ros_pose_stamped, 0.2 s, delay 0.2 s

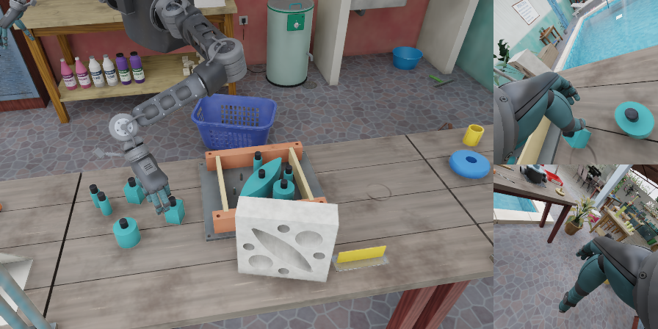R 389 -514 1063, 0 0 -100, 100 0 0, 96, tips 15 -12 123, 21 106 124, 4 106 125, -13 107 122. L 469 646 970, -1 1 -100, -1 -100 -1, 40, tips 15 -19 124, 24 -75 125, 6 -74 125, -10 -40 66. Base. Camera 762 1329 1721, -51 -55 -66, -72 70 -2
right_pose: {position: {x: 0.3895, y: -0.5139, z: 1.0633}, orientation: {x: 0.707, y: 0.707, z: -0.001, w: 0.000}}
right_gripper: {position: 0.0960}
right_thumb: {thumb_x: 0.0149, thumb_y: -0.0121, thumb_z: 0.1231}
right_index: {index_x: 0.0211, index_y: 0.1057, index_z: 0.1242}
right_middle: {middle_x: 0.0039, middle_y: 0.1063, middle_z: 0.1253}
right_ring: {ring_x: -0.0126, ring_y: 0.1067, ring_z: 0.1216}
left_pose: {position: {x: 0.4685, y: 0.6458, z: 0.9702}, orientation: {x: -1.000, y: 0.005, z: 0.003, w: 0.006}}
left_gripper: {position: 0.0404}
left_thumb: {thumb_x: 0.0148, thumb_y: -0.0192, thumb_z: 0.1239}
left_index: {index_x: 0.0240, index_y: -0.0747, index_z: 0.1251}
left_middle: {middle_x: 0.0060, middle_y: -0.0744, middle_z: 0.1251}
left_ring: {ring_x: -0.0100, ring_y: -0.0405, ring_z: 0.0655}
base: {forward: 0.0000, left: 0.0000, turn_left: 0.000}

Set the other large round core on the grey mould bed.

right_pose: {position: {x: 0.3895, y: -0.5141, z: 1.0635}, orientation: {x: 0.707, y: 0.707, z: 0.000, w: 0.000}}
right_thumb: {thumb_x: 0.0149, thumb_y: -0.0120, thumb_z: 0.1231}
left_pose: {position: {x: 0.5431, y: 0.6075, z: 0.9622}, orientation: {x: -0.999, y: 0.032, z: 0.003, w: 0.007}}
left_gripper: {position: 0.0402}
left_thumb: {thumb_x: 0.0146, thumb_y: -0.0193, thumb_z: 0.1239}
left_index: {index_x: 0.0239, index_y: -0.0746, index_z: 0.1250}
left_middle: {middle_x: 0.0060, middle_y: -0.0743, middle_z: 0.1251}
left_ring: {ring_x: -0.0100, ring_y: -0.0406, ring_z: 0.0648}
